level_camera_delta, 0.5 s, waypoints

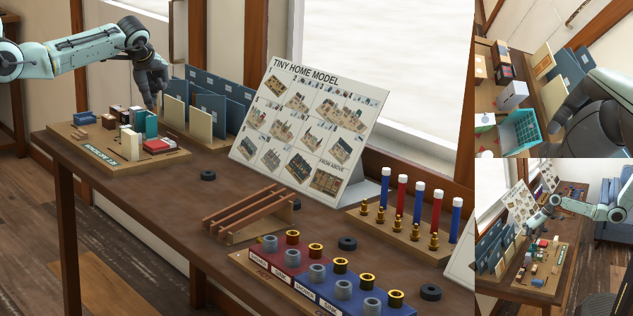R -226 605 2017, 13 99 6, 15 -8 99, 4, tips 20 39 148, 21 72 149, 8 52 88, -13 49 78. Base. Camera 721, 1 36 93, 100 -2 0

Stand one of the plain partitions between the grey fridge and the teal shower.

R535494605510566506503t499498501i499503501m500500501r500500502
